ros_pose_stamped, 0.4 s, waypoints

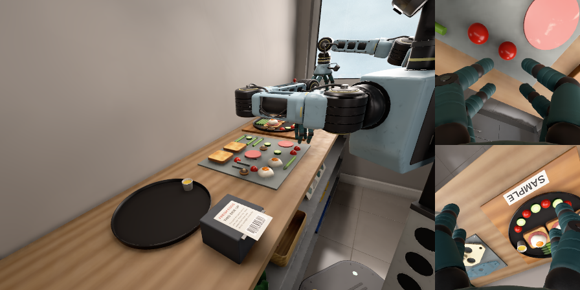R 564 -217 218, 0 0 -100, 0 100 0, 112, tips 19 -66 131, 19 66 131, -19 66 131, -19 -66 131. L 386 47 61, 0 0 -100, 88 -47 0, 32, tips 19 24 131, 19 -24 131, -19 -24 131, -19 24 131. Base. Camera -271 673 418, 87 -30 -39, -35 -93 -8
right_pose: {position: {x: 0.5637, y: -0.2168, z: 0.2184}, orientation: {x: -0.001, y: -1.000, z: 0.000, w: 0.001}}
right_gripper: {position: 0.1117}
right_thumb: {thumb_x: 0.0186, thumb_y: -0.0659, thumb_z: 0.1312}
right_index: {index_x: 0.0186, index_y: 0.0657, index_z: 0.1312}
right_middle: {middle_x: -0.0186, middle_y: 0.0657, middle_z: 0.1312}
right_ring: {ring_x: -0.0186, ring_y: -0.0657, ring_z: 0.1312}
left_pose: {position: {x: 0.3857, y: 0.0472, z: 0.0612}, orientation: {x: -0.858, y: -0.514, z: 0.001, w: 0.001}}
left_gripper: {position: 0.0321}
left_thumb: {thumb_x: 0.0188, thumb_y: 0.0241, thumb_z: 0.1310}
left_index: {index_x: 0.0186, index_y: -0.0241, index_z: 0.1311}
left_middle: {middle_x: -0.0186, middle_y: -0.0237, middle_z: 0.1310}
left_ring: {ring_x: -0.0186, ring_y: 0.0243, ring_z: 0.1311}
base: {forward: 0.0000, left: 0.0000, turn_left: 0.000}

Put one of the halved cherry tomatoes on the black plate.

right_pose: {position: {x: 0.5635, y: -0.2169, z: 0.2185}, orientation: {x: -0.001, y: -1.000, z: 0.001, w: 0.001}}
left_pose: {position: {x: 0.3858, y: 0.0488, z: 0.0212}, orientation: {x: -0.858, y: -0.514, z: 0.001, w: 0.001}}
left_gripper: {position: 0.0357}
left_thumb: {thumb_x: 0.0188, thumb_y: 0.0261, thumb_z: 0.1310}
left_index: {index_x: 0.0186, index_y: -0.0261, index_z: 0.1312}
left_middle: {middle_x: -0.0186, middle_y: -0.0257, middle_z: 0.1310}
left_ring: {ring_x: -0.0186, ring_y: 0.0263, ring_z: 0.1311}
base: {forward: -0.0001, left: -0.0001, turn_left: 0.000}
